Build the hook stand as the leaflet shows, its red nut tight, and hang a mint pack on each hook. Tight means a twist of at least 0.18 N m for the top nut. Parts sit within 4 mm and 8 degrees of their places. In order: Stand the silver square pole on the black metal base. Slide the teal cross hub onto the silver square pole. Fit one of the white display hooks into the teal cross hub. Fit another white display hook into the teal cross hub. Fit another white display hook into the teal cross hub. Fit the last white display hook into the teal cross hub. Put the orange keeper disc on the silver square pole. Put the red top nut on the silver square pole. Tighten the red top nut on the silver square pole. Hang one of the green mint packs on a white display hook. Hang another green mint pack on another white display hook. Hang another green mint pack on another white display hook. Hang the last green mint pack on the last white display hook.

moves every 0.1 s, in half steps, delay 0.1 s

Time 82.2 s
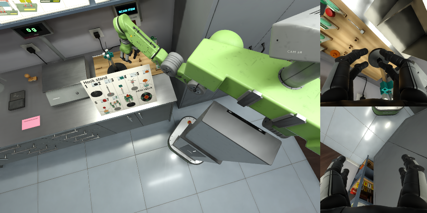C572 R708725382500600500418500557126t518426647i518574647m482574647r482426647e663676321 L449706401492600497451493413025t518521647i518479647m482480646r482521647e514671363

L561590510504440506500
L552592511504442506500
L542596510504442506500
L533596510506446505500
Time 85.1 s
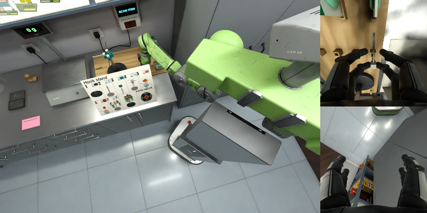C572 R708725382500600500418500557126t518426647i518574647m482574647r482426647e663676321 L467740405487599494528498404025t518521647i518479647m482487645r482512645e531688358

hold
hold
L489478499
L476456500
L462436500501500498500
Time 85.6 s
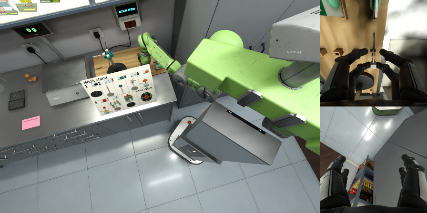C572 R708725382500600500418500557126t518426647i518574647m482574647r482426647e663676321 L466738406487599494528497404025t518521647i518479647m482487645r482512645e531687359

L453424503502500496500
L448416503502502496500
L446414504
L442414502501502498500
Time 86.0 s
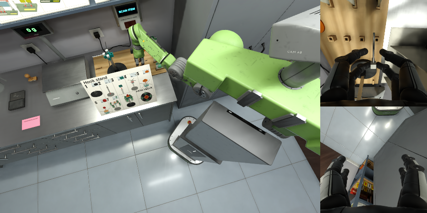C572 R708725382500600500418500557126t518426647i518574647m482574647r482426647e663676321 L458725407489599494528498404025t518521647i518479647m482487645r482512645e522677363

L440416501502502496500
L438418500
L436422500501502498500
L431428502502502496500e433442527
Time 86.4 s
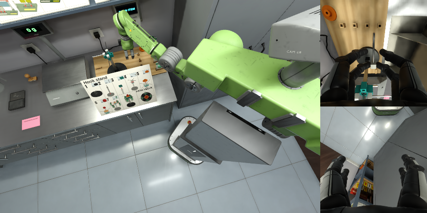C572 R708725382500600500418500557126t518426647i518574647m482574647r482426647e663676321 L443704408492600495526497404025t518521647i518479647m482487645r482512645e509663369

L425436501
L420454501
L426476499502502501500
L452502498
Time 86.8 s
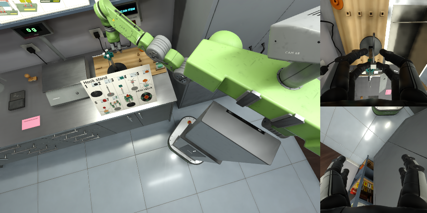C572 R708725382500600500418500557126t518426647i518574647m482574647r482426647e663676321 L427692409495600495525497403025t518521647i518479647m482487645r482512645e494650373

L479516497
L495514498
hold
hold
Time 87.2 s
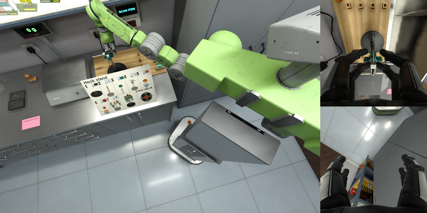C572 R708725382500600500418500557126t518426647i518574647m482574647r482426647e663676321 L420694409495600496524497403025t518521647i518479647m482487645r482512645e489648374

hold
hold
hold
L500500496
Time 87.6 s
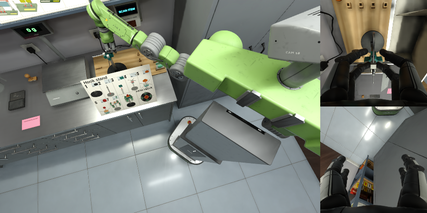C572 R708725382500600500418500558126t518426647i518574647m482574647r482426647e663676321 L420693409494600496524497403025t518521647i518479647m482487645r482512645e489649374

hold
hold
hold
L502504495
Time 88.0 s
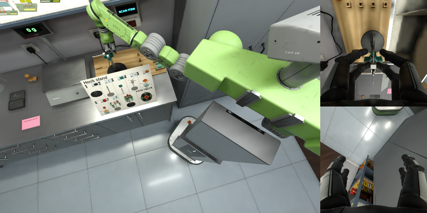C572 R708725382500600500418500557126t518426647i518574647m482574647r482426647e663676321 L420694409494600496524497403025t518521647i518479647m482487645r482512645e489649374

L502510495
L502514496503498499500
L502518496
L502522496500500500500
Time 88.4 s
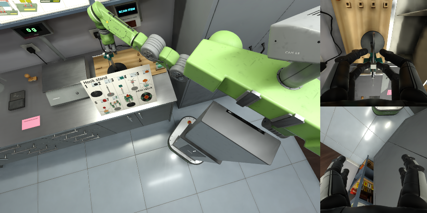C572 R708725382500600500418500557126t518426647i518574647m482574647r482426647e663676321 L420696409494600496525498403025t518521647i518479647m482487645r482512645e489651374

L502522496
L502512496
hold
hold
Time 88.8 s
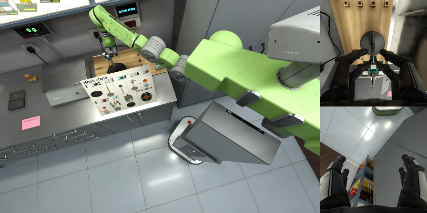C572 R708725382500600500418500557126t518426647i518574647m482574647r482426647e663676321 L420700409494600496525498403025t518521647i518479647m482487645r482512645e490654374

hold
Lm500510496r500490496
Lm500504499r500497499
Lm500499500r500501500
L501498498t500502500i500498500m500499500r500501500
Lt500503500i500497500m500498500r500502500
Lt500504500i500496500m500498500r500502500
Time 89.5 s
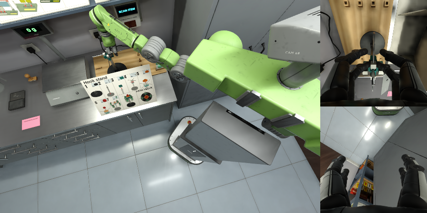C572 R708725382500600500418500557126t518426647i518574647m482574647r482426647e663676321 L420700409494600496525498403027t518522647i518478647m482485645r482514645e490653374

Lm500497500r500503500
Lt500501500i500499500m500496500r500504500
Lt500499500m500494501r500507501
Lm500494501
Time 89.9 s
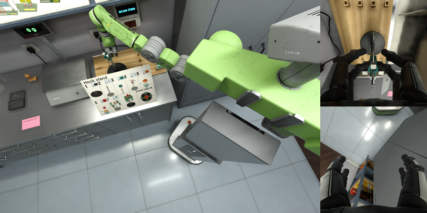C572 R708725382500600500418500557126t518426647i518574647m482574647r482426647e663676321 L420700409494600496525498403033t518525647i518475647m482482645r482517645e490653374

Lr500505501
hold
Lm500498500
Lr500501500
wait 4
L502498496
hold
hold
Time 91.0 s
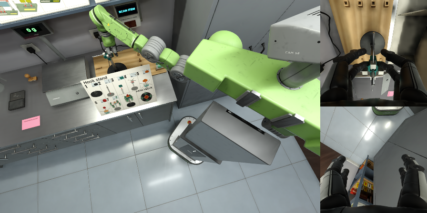C572 R708725382500600500418500557126t518426647i518574647m482574647r482426647e663676321 L420700409494600496525498403032t518524647i518475647m482476646r482523646e490653374

L502478496t500502500i500499500m500498500r500502500
L506460496500504500500
L528454495501518498500
L553458495502536496500
